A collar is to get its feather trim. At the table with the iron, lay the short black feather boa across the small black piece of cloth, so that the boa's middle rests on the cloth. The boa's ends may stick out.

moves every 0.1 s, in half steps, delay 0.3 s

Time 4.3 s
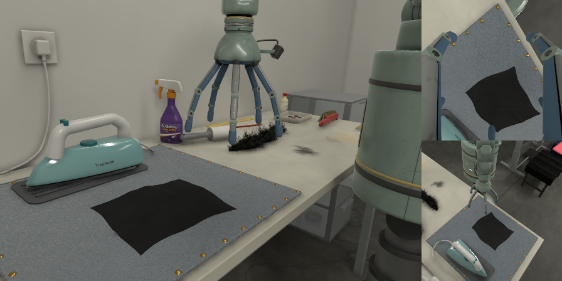C517 R513546417500600500433500426182t500400692i595469692m559581692r441581692l405469692e539422420

hold
Ri504499499l496499499
Ri515495493l485495493
Ri527491486l473491486
Ri530490483l470490483
Ri525492483l475492483
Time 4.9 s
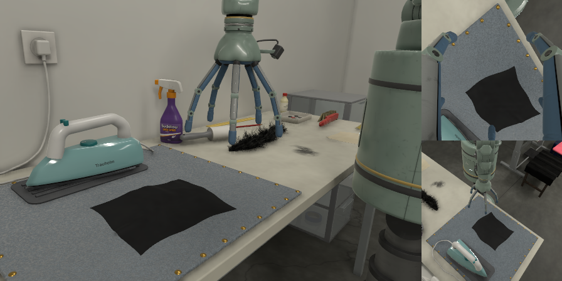C517 R513546417500600500433500426182t500400692i598468691m559581692r441581692l402468691e539422420

Ri515495488l485495488
Ri506498494l494498494
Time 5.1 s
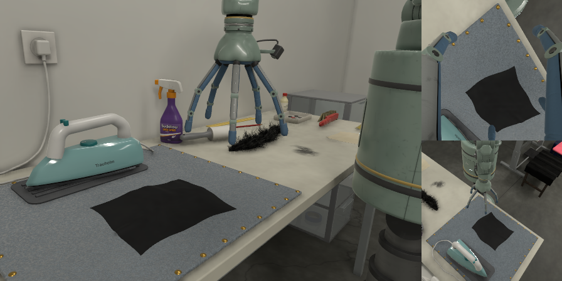C517 R513546417500600500433500426182t500400691i618462681m559581692r441581692l382462681e539422420

Ri505498495l495498495
Ri503499497l497499497
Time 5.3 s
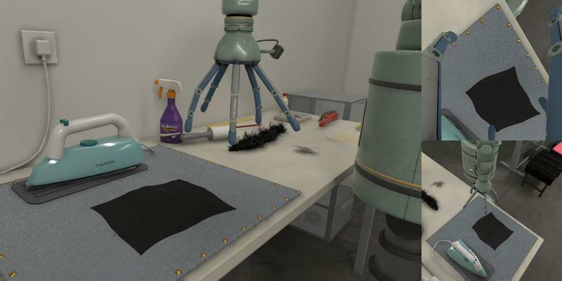C517 R513546417500600500433500426182t500400691i634457670m559581692r441581692l366457670e539422420

R501500506500498500500t500506500m497495500r503495500
R502500511500494500500t500512500m493491500r507491500
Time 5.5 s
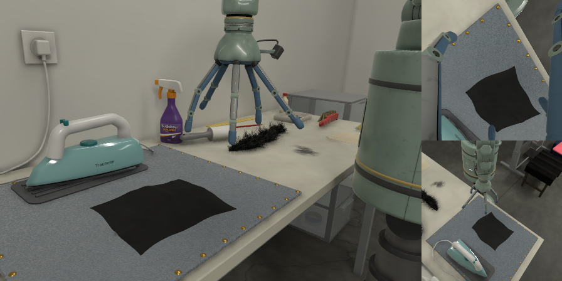C517 R513546417500600500433500426182t500400692i635456669m559581692r441581692l365456669e538422420

R505498526500488500500t500511500m493491500r507491500
R506496542500482500500t500508500m494491500r506491500
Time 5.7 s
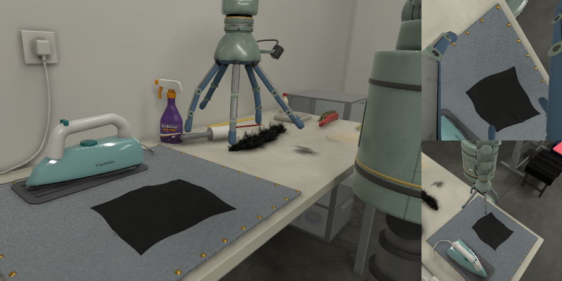C517 R513546418500600500434500425178t500404692i635456668m556577692r444577692l365456668e539422420

R509494559500476500500t500506500m494491500r506491500
R511494573500470500500t500505500m494491500r506491500
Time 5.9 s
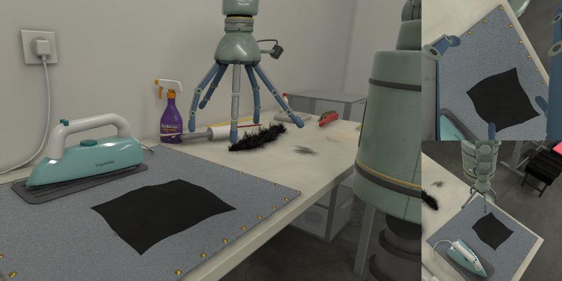C517 R513546420500600500437500423164t500411692i635456668m552572692r448572692l365456668e539421423

R514494579500466500500t500506500m494491500r506491500
R514494579500466500500t500507500m494491500r506491500
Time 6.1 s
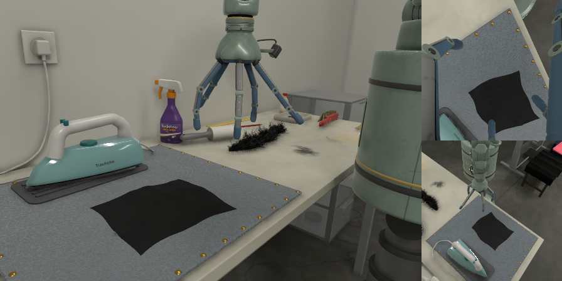C517 R515545427500600500446500416149t500417692i635456668m547564692r453564692l365456668e540421428

R515496578503466500500t500508500m494491500r506491500
R515496578503466500500t500508500m493491500r507491500
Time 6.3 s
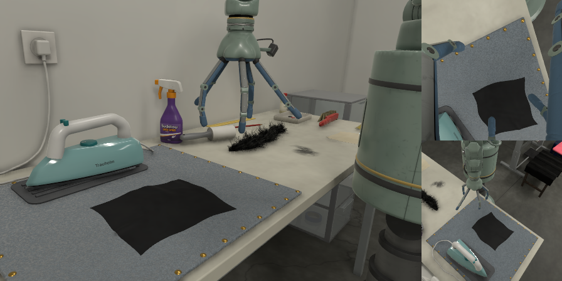C517 R516545436500600499457499410137t500421692i635456668m543559692r457559692l365456668e541420437

R513500577501466498500t500509500m493491500r507491500
R513504577500466500500t500509500m493491500r507491500
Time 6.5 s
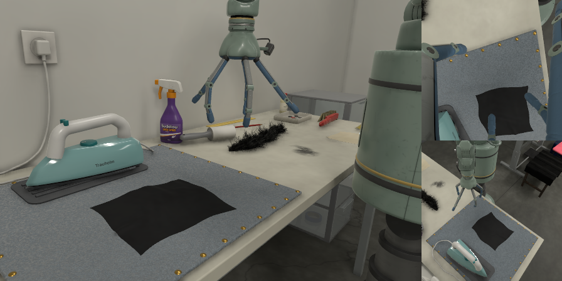C517 R517544442500600499466499406127t500425692i635456668m540554692r460554692l365456668e543420444

R514510575502464501500t500509500m493491500r507491500
R513514574503466500500t500509500m493490500r507490500
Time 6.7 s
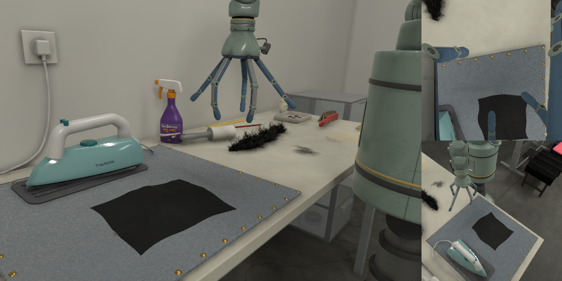C517 R519544453500600499481499402110t500433692i635456668m534547692r466547692l365456668e546420452

R511520573503466500500t500509500m493490500r507490500
R511524570503466500500t500509500m493490500r507490500
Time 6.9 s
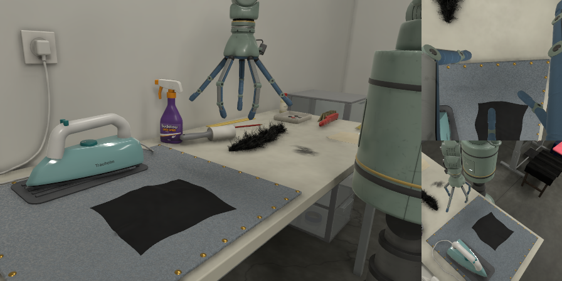C517 R520545459500600499491499400099t500437692i635456668m531542692r469542692l365456668e548422459

R513526569502466501500t500511500m493490500r507490500
R512528568500466500500t500512500m492490500r508490500
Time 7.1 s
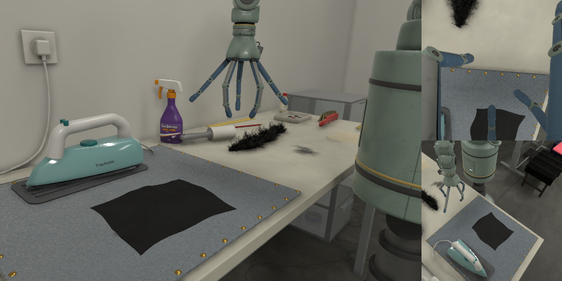C517 R521548469500600499507500400081t500445692i635456668m525534692r475534692l365456668e550424466

R511528570500466500500t500512500m497495500r503495500
R511528570503464500500t500513500m497496500r503496500
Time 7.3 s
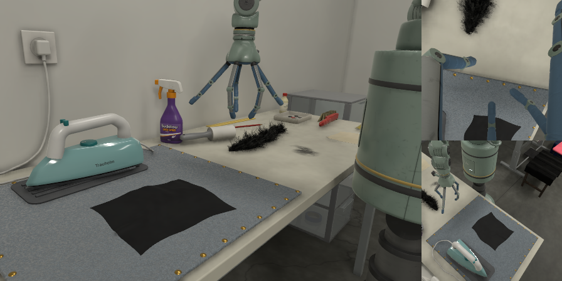C517 R523551476500600499520499402065t500452692i635456668m520528692r480528692l365456668e552427472

R513534569503464500500t500513500
R511542573503466500500t500504499m497495499r503495499
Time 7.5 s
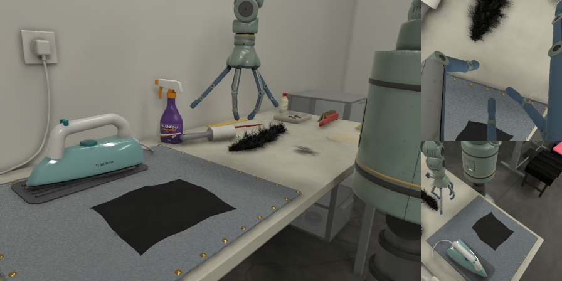C517 R524553482500600499529499404055t500459692i635456668m518524692r482524692l365456668e554431477

R511558570502470501500t500516495i499500500m490487495r510487495l501500500
R508574563502476501500t500503499i503499497m499498499r501498499l497499497
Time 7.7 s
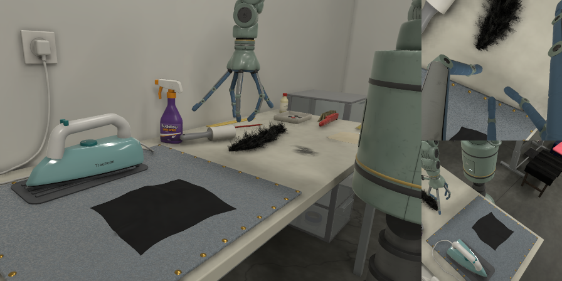C517 R526558491500600499544499410045t500469692i635456668m516522692r484522692l365456668e555435482

R508582550503486500500t500512497i501500499m496494498r504494498l499500499
R503576537504494501500t500495503m505507503r495507503
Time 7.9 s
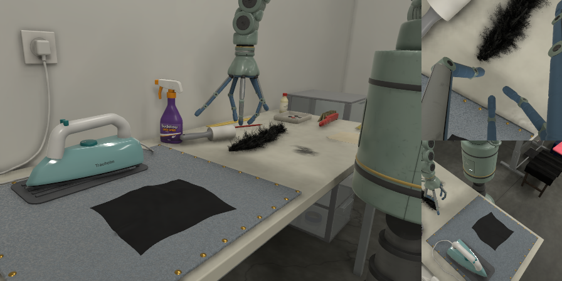C517 R527564498500600498553498415026t500477689i632457671m511515689r489515689l368457671e555441485

R502560521i505498495l495498495
R501540513i505498495l495498495
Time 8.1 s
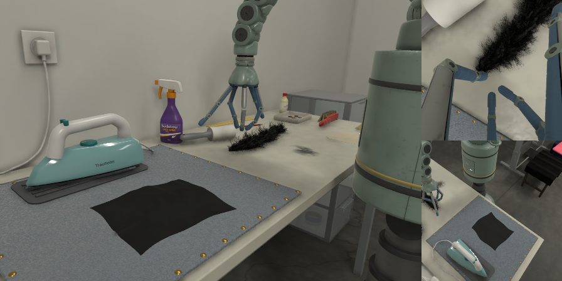C517 R528571502501600498556498417029t500478689i633457671m512516689r488516689l367457671e553450487

R496520505
R498508499502500501500i505498495l495498495
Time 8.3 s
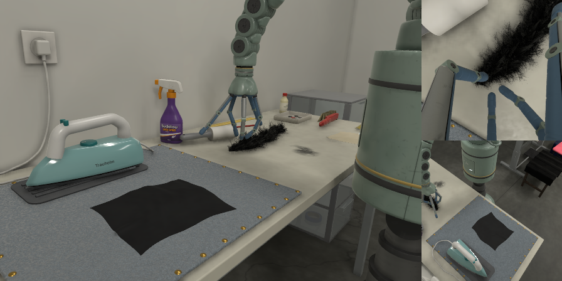C517 R528578505501600499557499418039t500474692i633457671m515520692r485520692l367457671e551456487

hold
R500500500
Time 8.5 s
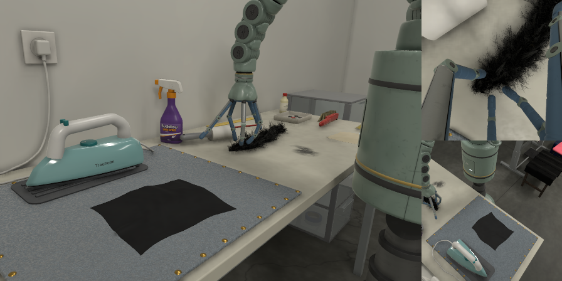C517 R528580506500600500557499418040t500473692i633457671m515521692r485521692l367457671e550458487

Ri505498495l495498495
R499504502
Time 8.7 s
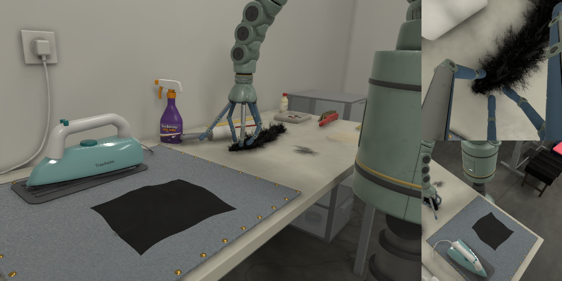C517 R528580506500600500557500418040t500473692i633457670m515521692r485521692l367457670e550458487

R499508502i505498495l495498495
R499512502i505498495
R499512502l495498495
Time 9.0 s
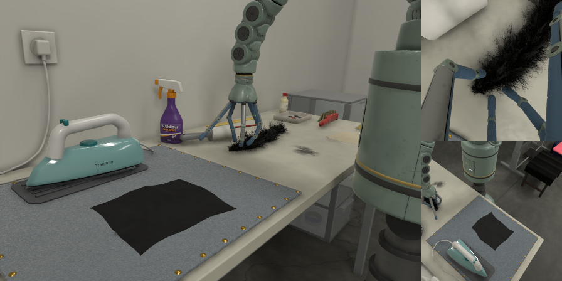C517 R528580506500600500557500418040t500473692i635456669m515521692r485521692l366456669e550458487

R499510502
R500510500
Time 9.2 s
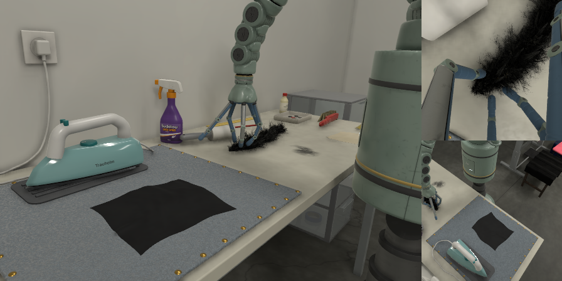C517 R528582506500600500557500418040t500473692i636456668m515521692r485521692l365456668e549459487

R498512499l497499497
R500512500
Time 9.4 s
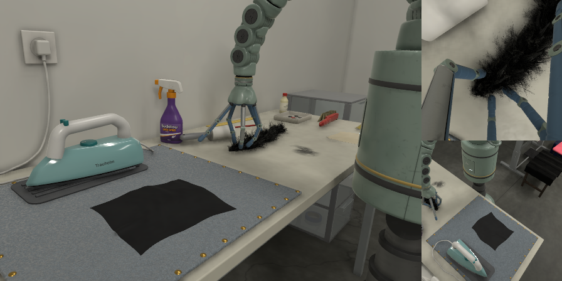C517 R528583506500600500557500418040t500473692i636456667m515521692r485521692l363456667e549460487

R500512500l498499498
R501512498
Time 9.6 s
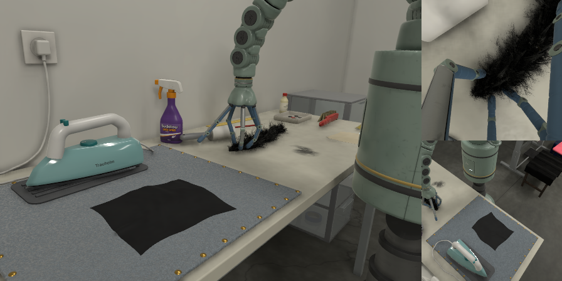C517 R528584506500600500557500418040t500473692i637456667m515521692r485521692l363455667e548461487

R501512498l499500499
R500500500r499501500
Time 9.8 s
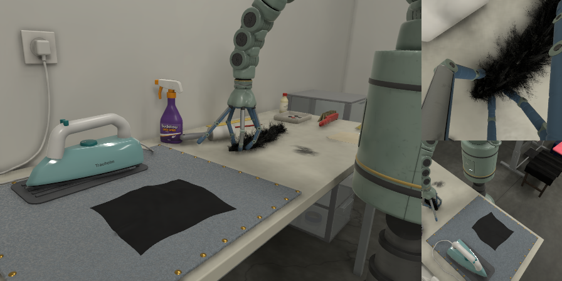C517 R528585506500600500557500418040t500473692i637456667m515521692r485521692l363455667e548462487

Rm501501500
hold
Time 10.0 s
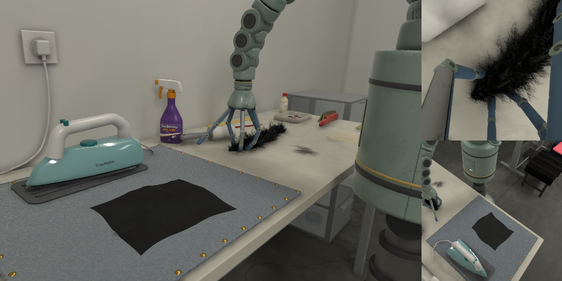C517 R527585506500600500557500418040t500473692i637456667m515521691r485521691l361455665e548462487

hold
hold
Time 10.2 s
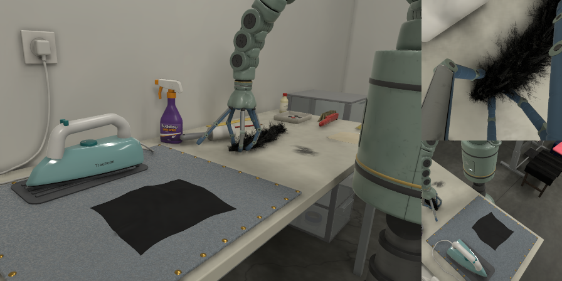C517 R527585506500600500557500418041t500473692i637456667m516521692r484522691l362455666e548462487

hold
R501500498t500506500i502499498m497496500r503496500
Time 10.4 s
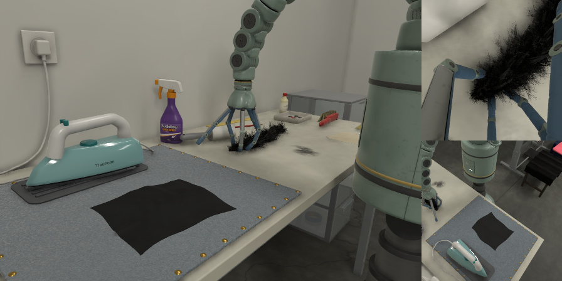C517 R527585506500600500557500418042t500473692i637456667m516522691r484522691l362455665e548462487

hold
R501502498t500506500r503496500
R500502500t500506500m497496500r503496500
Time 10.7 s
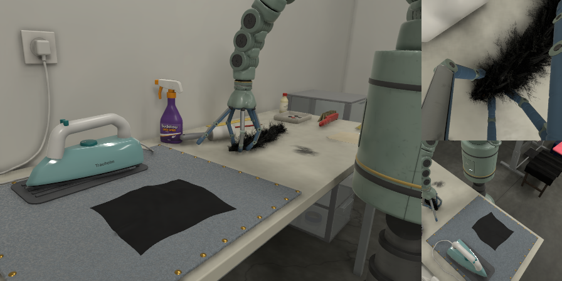C517 R527585506500600500557500418042t500473692i637456667m516522691r484522691l362455665e548462487

Rt500506500r503496500
Rt500506500m497496500r503496500
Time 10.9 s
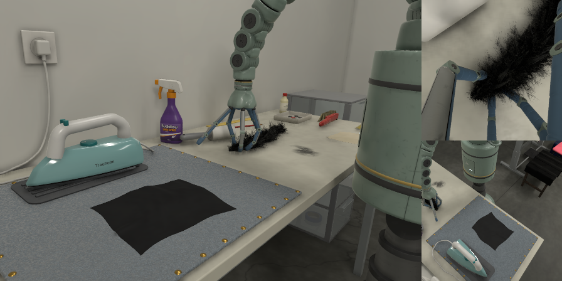C517 R528585506500600500557500418032t500478692i637455667m514519691r487519691l362455665e548462487

Rt500506500m497496500r503496500
Rt500506500m497496500r503496500
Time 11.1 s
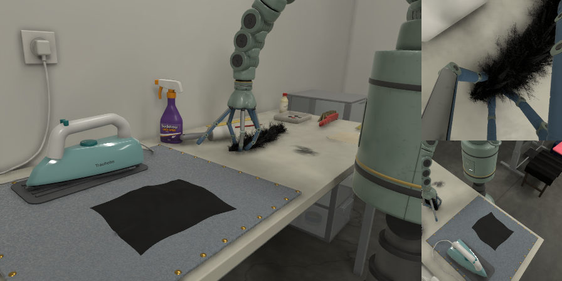C517 R527585506500600500557500418025t500483692i637455666m512516691r489516691l362455665e548462487

Rt500506500m497496500r503496500
Rt500506500m497496500r503496500
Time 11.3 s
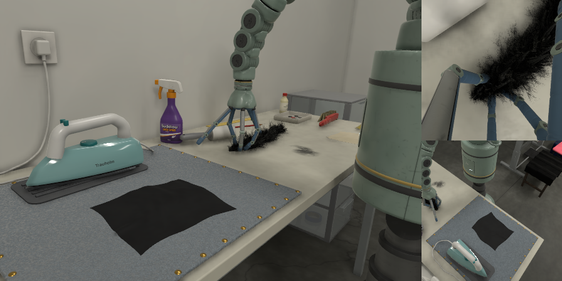C517 R527585506500600500557500418018t500486692i637455666m510514691r490513691l362455665e548462487

Rt500506500m497496500r503496500
Rt500506499m497496500r503496500
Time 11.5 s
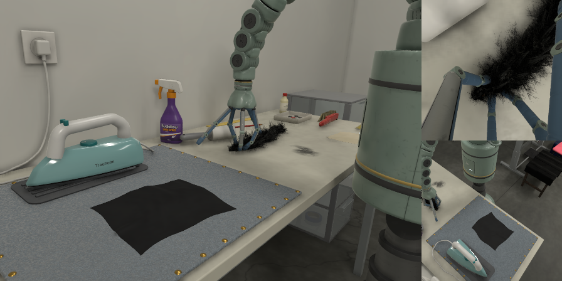C517 R527585506500600500557500418013t500489692i637455666m508512691r492511691l362455665e548462487

Rt500508499m496495500r504495500
Rm496494499r504494499
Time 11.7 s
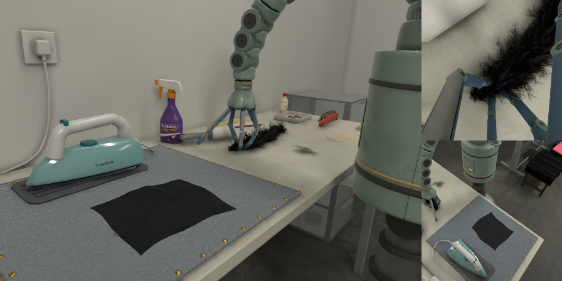C517 R527585506500600500557500418009t500492692i637455666m507510692r493510692l362455665e548462487

Rt500504498m498497498r505493498
Rt500507497m496495498r504495498
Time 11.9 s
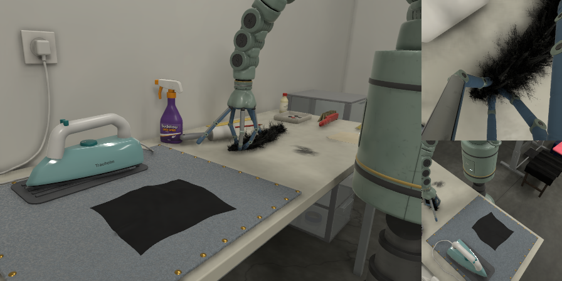C517 R527585506500600500557500418008t500492693i637455666m507510693r493509693l362455665e548462487

Rt500522490i498501501m489485492r511485492l504501503
Rt500535481i494502505m481475485r518475485l508503507
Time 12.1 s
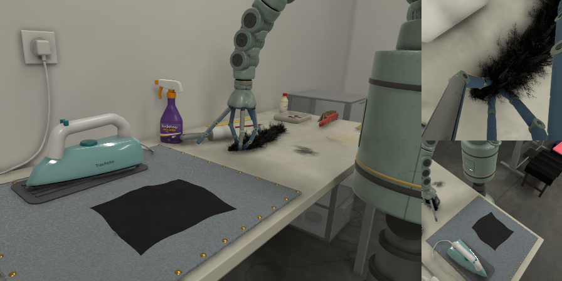C517 R527585506500600500557500418008t500492694i637455666m507510693r494508693l362455665e548462487

Rt500544473i491503507m476467479r523468479l509503508
Ri493502505l509503507
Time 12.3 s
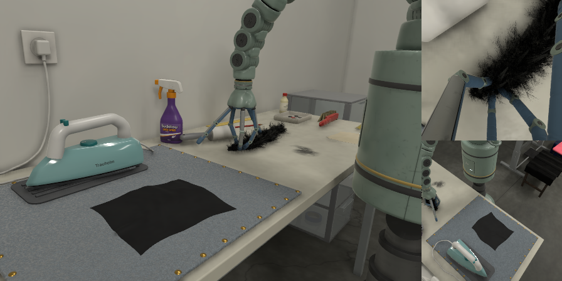C517 R527585506500600500557500418007t500492693i633457670m507510693r494508693l365456668e548462487

Ri496501503l509503507
Ri499500500l509503507
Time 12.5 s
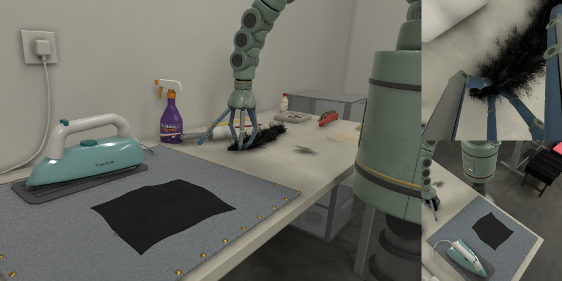C517 R527585506500600500557500418005t500493693i623460678m506509692r495507692l370458673e548462487

Rm478470480l510503506
Ri502499498l510503506
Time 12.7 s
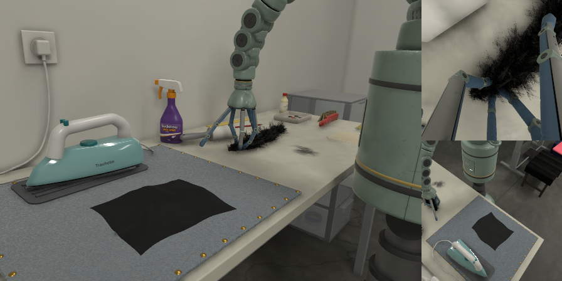C517 R528585506500600500557500418004t500492693i618462682m505507692r495507692l376460677e548462487

Rl509503505
R501500498i506498496l510503505
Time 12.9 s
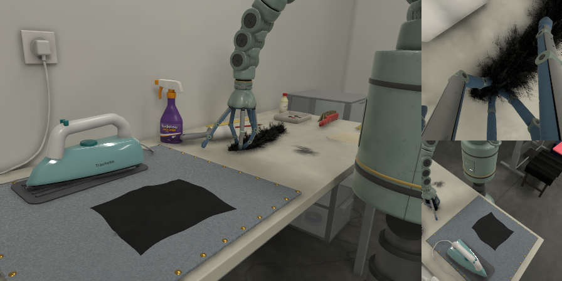C517 R528585506500600500557500418004t500492693i614463685m505507692r495507692l381461681e548462487

R501494498
R500482500l507502503
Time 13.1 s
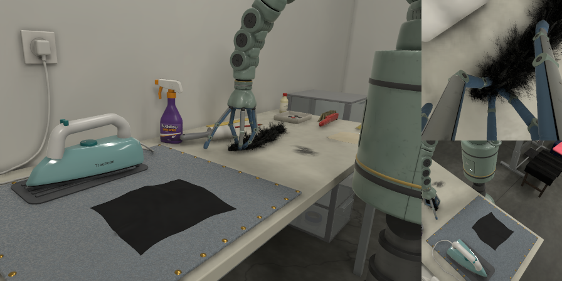C517 R528585506500600500557500418004t500492693i612464686m505507692r495507692l389464685e548462487

R498464499
R496448495500502500500
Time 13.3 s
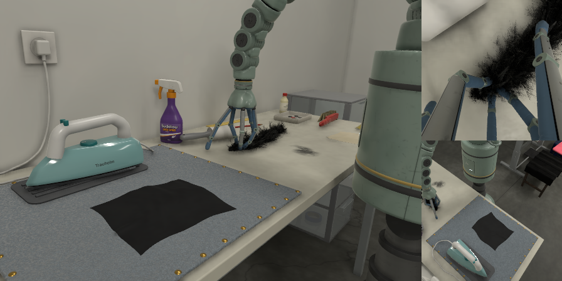C517 R528585506500600500557500418004t500492693i614463685m505507692r495507692l394465687e548461487

R494434491500504500500
R494426488500504500500
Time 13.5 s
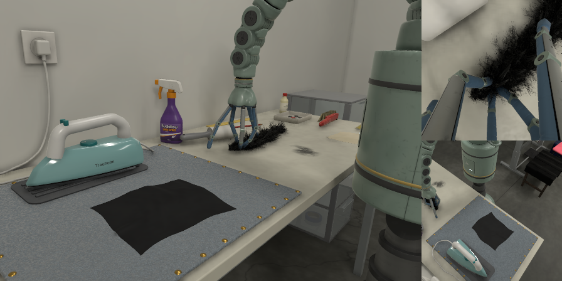C517 R528580505500600500557500418004t500492693i615463684m505507692r495507692l397467689e549458488

R492426484500506500500
R496440482498506499500
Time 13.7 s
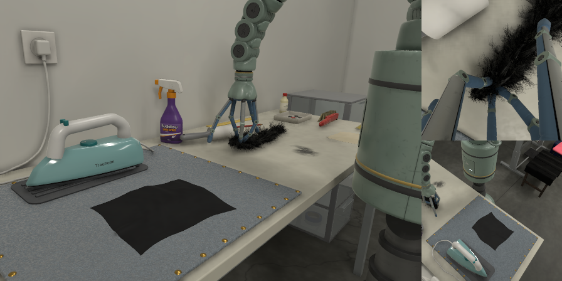C517 R527574505500600500556500417004t500492693i615463684m505507692r495507692l397467689e551452488

R497458488
R499478494
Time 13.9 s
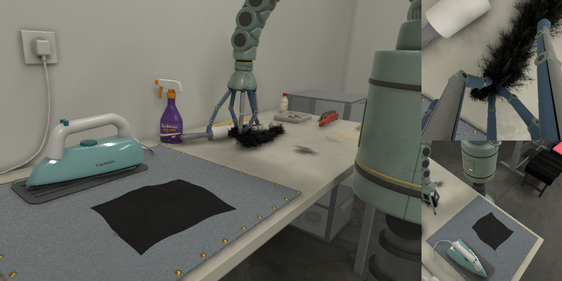C517 R526565503499600501554501416004t500492693i615463684m505507692r495507692l397467689e554445487

R498492499
hold
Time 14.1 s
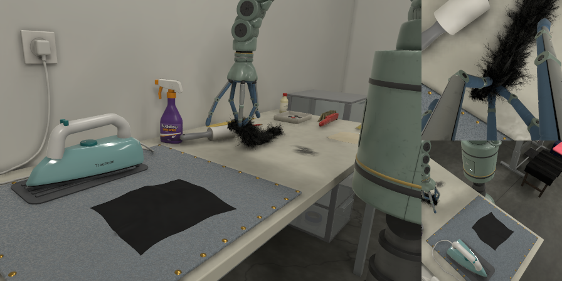C517 R526562502500600501553501415004t500492693i615463684m505507692r495507692l397467689e555441486

hold
hold
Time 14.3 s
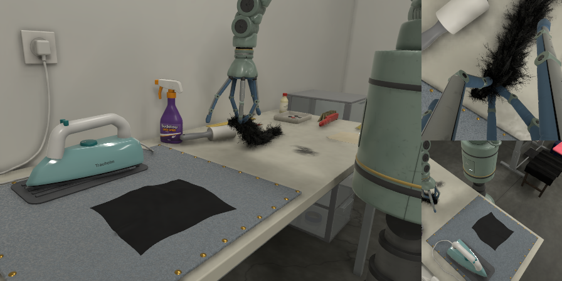C517 R526560501500600500553500415004t500492693i615463684m505507692r495507692l397467689e555440486

R496492495
R494482488499498502500
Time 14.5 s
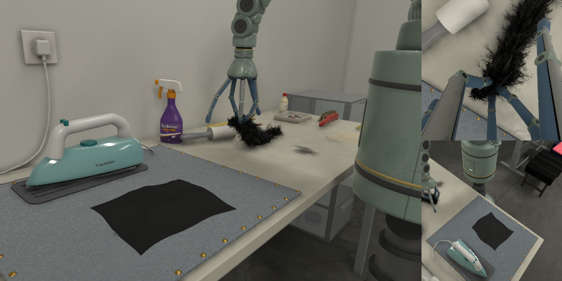C517 R526561501500600500553500415004t500492693i615463684m505507692r495507692l397467689e555441486

R488466476500496503500
R483450465502494504500
R477434451501490506500
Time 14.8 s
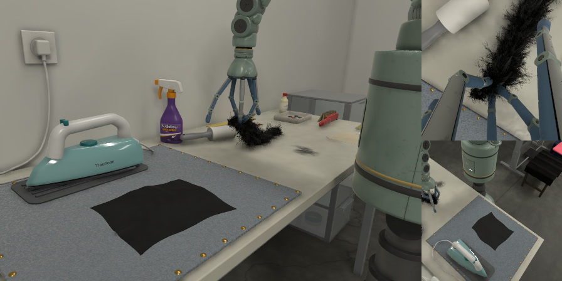C517 R525559501500600500553500415004t500492693i615463684m505507692r495507692l397467689e555439486

R471420444500488507500
R471416441500488507500e520436463
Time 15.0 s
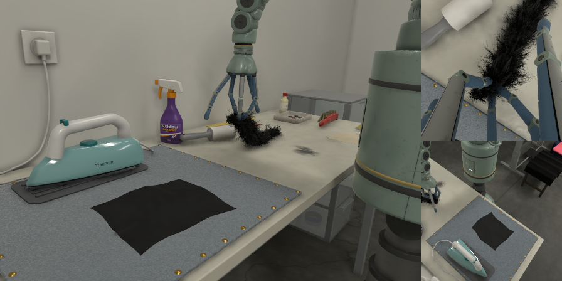C517 R524555498498600501555501416004t500492693i615463684m505507692r495507692l397467689e556434484

R468414439501488506500e518442459
R468414439501488506500e515442456
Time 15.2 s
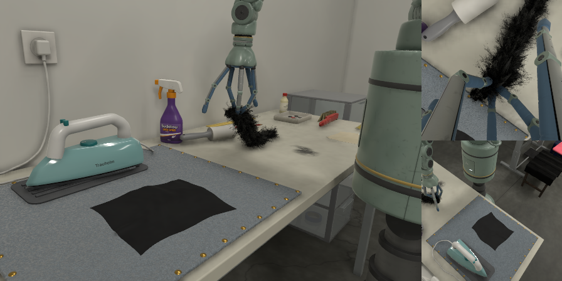C517 R521547492496600502558504419004t500492693i615463684m505507692r495507692l397467689e557427480

R469414440501488506500
R471416439500490507500r522470479
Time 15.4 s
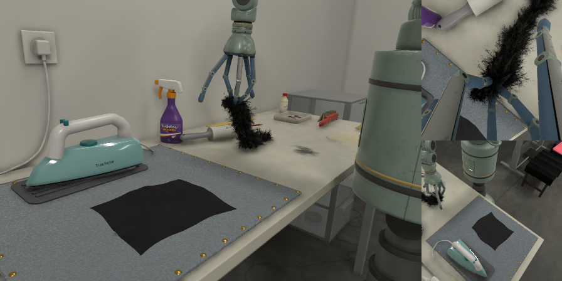C517 R517536484493600502562507422004t500492693i615463684m505507692r495507692l397467689e559420475

R467416436500488507500
R469420435501488506500
